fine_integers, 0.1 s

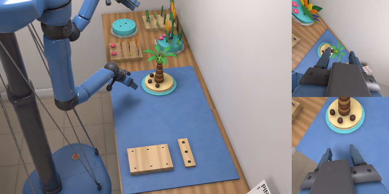R 445 -17 926, 54 22 -81, 40 -92 1, 60. L 574 213 1268, 67 -44 -60, 10 -75 65, 60. Base. Camera -82 -1389 2193, 30 67 -68, 91 -41 0
44546,-1703,92648,-28245,-5972,-9142,5967,57411,21255,126754,23195,4457,8516,5981,0,0,0

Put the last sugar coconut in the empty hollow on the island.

done
